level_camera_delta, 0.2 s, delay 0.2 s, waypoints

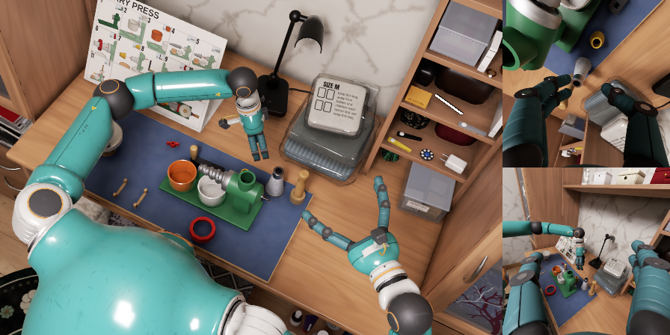R 251 927 528, -37 7 93, 90 -20 38, 126, tips 0 -75 146, 12 74 147, -12 74 147. L 127 1259 874, 26 96 -10, -11 13 98, 44, tips 0 31 146, 12 -30 147, -12 -30 146. Base. Camera 1442, 7 84 54, 100 -8 0

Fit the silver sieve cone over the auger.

R499500500 L554529471511478518499t500500500i500500500m500501500 B500500500
